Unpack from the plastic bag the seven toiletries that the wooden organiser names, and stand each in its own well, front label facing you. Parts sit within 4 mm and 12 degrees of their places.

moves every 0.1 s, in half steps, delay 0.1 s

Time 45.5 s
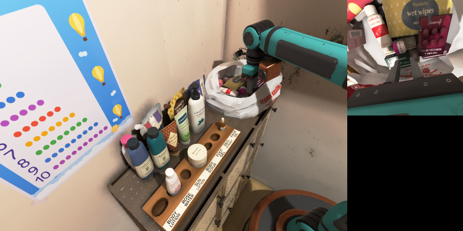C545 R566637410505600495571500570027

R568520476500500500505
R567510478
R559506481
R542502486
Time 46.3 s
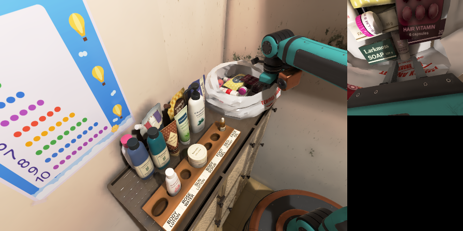C545 R582643405505600495571500570037

hold
hold
hold
R502496496
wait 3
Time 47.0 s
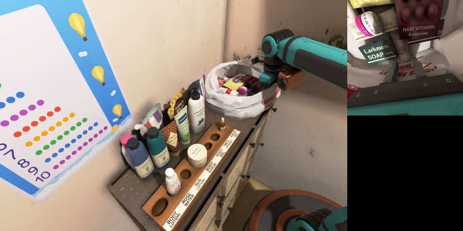C545 R582643405505600495571500570037

hold
hold
R501500498
R505506498500496500500
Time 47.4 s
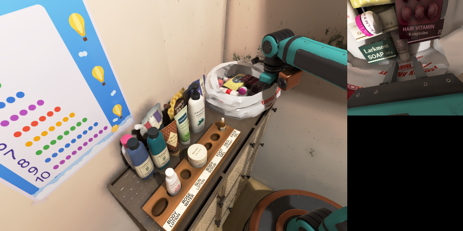C545 R582643405505600495571500570037

R508516497500492500500
R508524497
R505528498
R503530499
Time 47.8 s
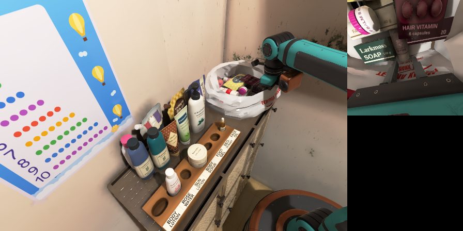C545 R583646405505600495569500573037

R501526498
R501516498
hold
hold
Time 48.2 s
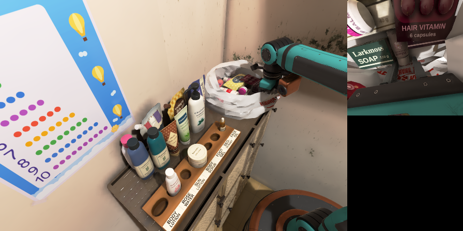C545 R583650405505600495568500573037

R501498498500500500490
R501498498500500500490
R501498498500500500490
R501498498500500500490
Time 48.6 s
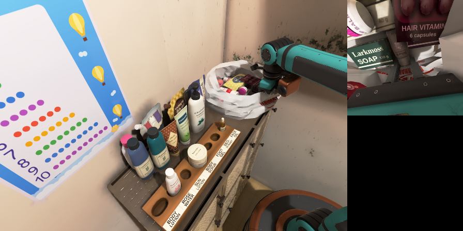C545 R583650405505600495568500573028

R502496496500500500490
R504480491
R505460485
R499436478
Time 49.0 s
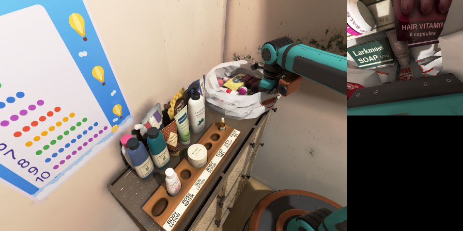C545 R583649405505600495568500573027

R490422473
R479412484
R470410497
R459412516
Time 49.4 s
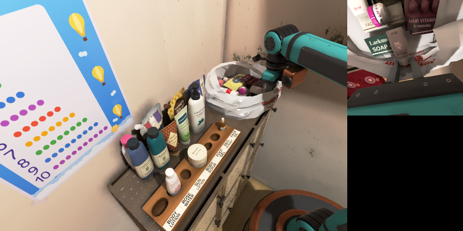C545 R581636401506600495568500573027

R453420529
R456434528
R465450523
R479468513
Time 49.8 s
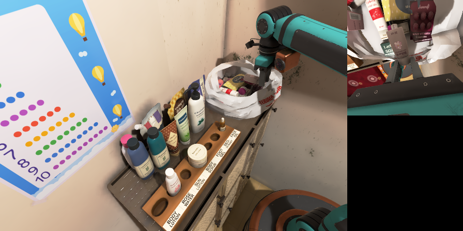C545 R574623406506600495568500573027

hold
hold
hold
R494496493506488507500
R486496487509476513500
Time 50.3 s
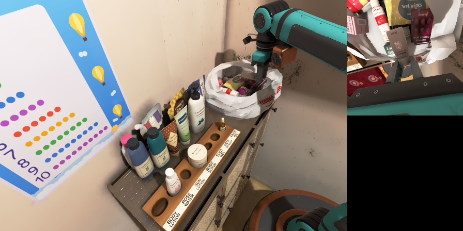C545 R572620407505600495568500573027

R477496479516460520500
R469496475521450525500
R464494472527440527500
R462492470531436528500
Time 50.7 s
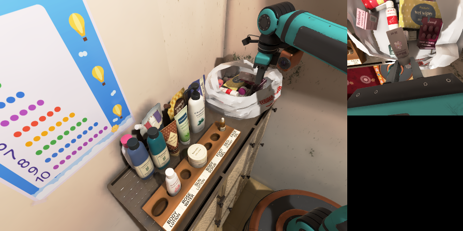C545 R568620405496600503553500585027

R460490469536434527500
R460490469539434525500
R461490470545434522500
R463490469548436521500
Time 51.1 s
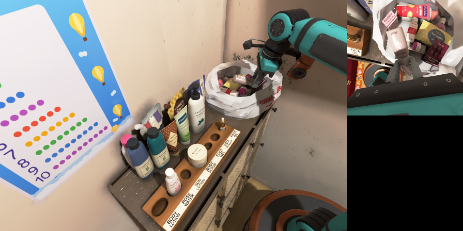C545 R561619400477596516517487598027

R463488469551438518500
R463488470554440515500
R463488469556442512500
R461488468560446510500
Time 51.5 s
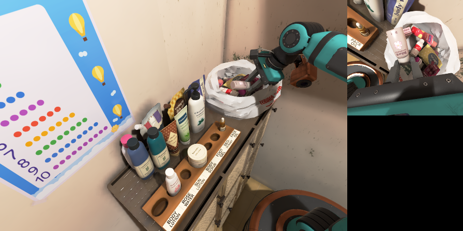C545 R554618395458585530484460590027

R462488467562448510500
R463486466565450506500
R463486463566454504500
R461486462568456501500
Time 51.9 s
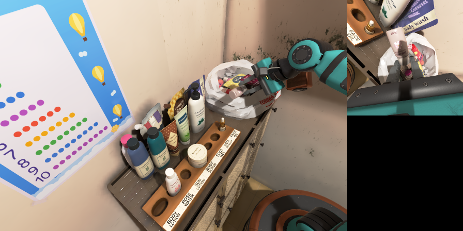C545 R548616390442570542461431561027

R459486461571458500500
R456486458572460499500
R455486454574464497500
R456486452576468495500
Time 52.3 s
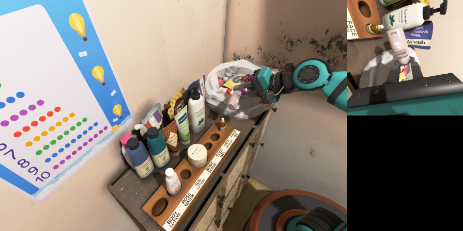C545 R540614383430551550451415517027

R455484453576472492500
R457486453576476491500
R456486454578480486500
R459488457577484486500
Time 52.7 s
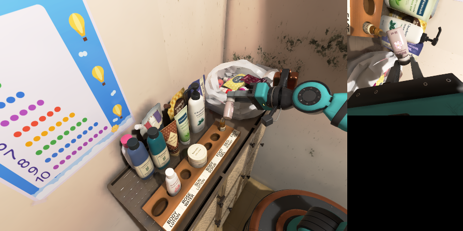C545 R532612375422530555448420470027

R466488464566490486500
R475492470552494488500
R480494475543498486500
R481492476538498487500
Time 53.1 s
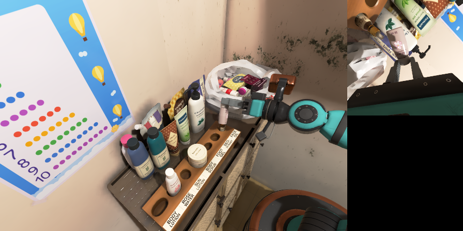C545 R527610369420514559445444438027

R483492480533500489500
R484494483528500490500
R488496486524502490500
R488496486522502490500
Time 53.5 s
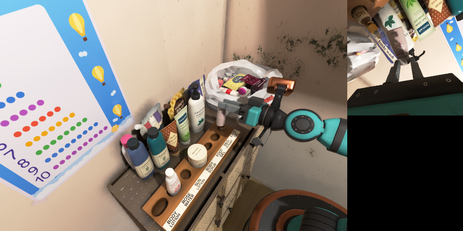C545 R524609366421507561441462428027

R491496487520502491500
R491496487519502490500
R490498485523502488500
R480508477527504483500
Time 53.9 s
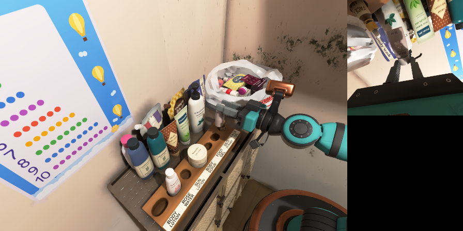C545 R522609364422504562439475425027

R475522471531506481500
R475544472523504485500
R482560480
R491558489
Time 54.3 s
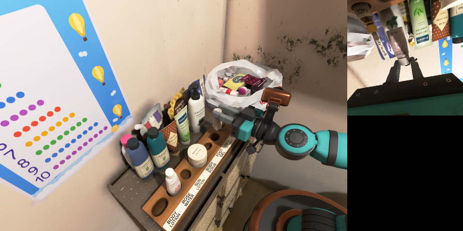C545 R518613360424501565435494425027

R497550495
R499542498
R499540498499500498500
R500540500
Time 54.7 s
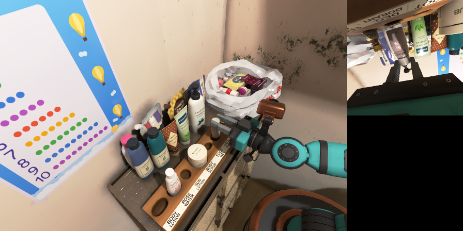C545 R517622359424501565435496424027

R500538500
R500526500
R500512500
hold
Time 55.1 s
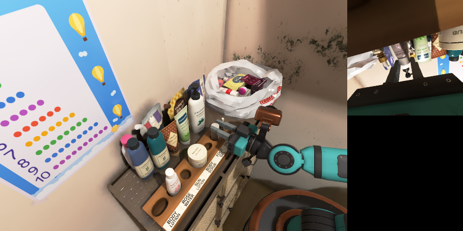C545 R517629359424501565435496424027

hold
R502500499500500500515
hold
hold
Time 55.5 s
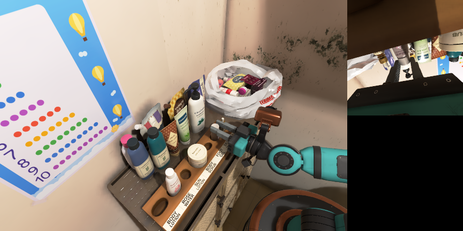C545 R517629359424501565435496424038

hold
hold
R511498491
R526498478
R542486464
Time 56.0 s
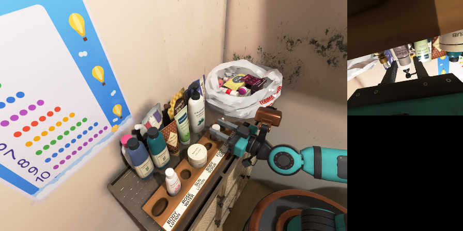C545 R517629358424501565435496424042

R548466460
R543452479495498503500
R532450511487496505500
R519464533481496507500
